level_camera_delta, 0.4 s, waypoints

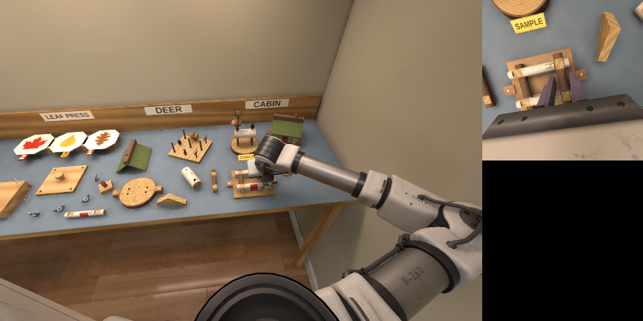R 80 554 452, 4 91 42, 99 -9 10, 26. Base. Camera 598, 0 73 69, 100 0 0

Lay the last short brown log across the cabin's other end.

R485470500500500500505 B500499500
